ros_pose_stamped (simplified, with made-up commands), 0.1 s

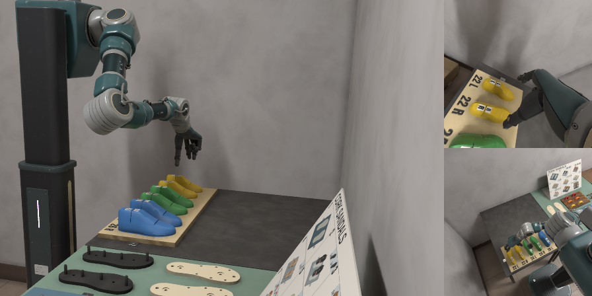R 229 -323 141, 0 0 -100, 99 -14 0, 96, tips 15 -12 123, 24 104 125, 7 106 126, -10 40 66, -22 39 60. Base. Camera -1208 -785 511, 95 22 -21, 23 -97 4
pose: {position: {x: 0.2285, y: -0.3234, z: 0.1410}, orientation: {x: 0.755, y: 0.656, z: 0.002, w: 0.002}}
gripper: {position: 0.0960}
thumb: {thumb_x: 0.0151, thumb_y: -0.0123, thumb_z: 0.1230}
index: {index_x: 0.0238, index_y: 0.1044, index_z: 0.1248}
middle: {middle_x: 0.0065, middle_y: 0.1062, middle_z: 0.1257}
ring: {ring_x: -0.0102, ring_y: 0.0401, ring_z: 0.0659}
little: {little_x: -0.0216, little_y: 0.0388, little_z: 0.0596}
base: {forward: 0.0000, left: 0.0000, turn_left: 0.000}

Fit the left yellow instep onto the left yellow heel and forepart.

finished: true
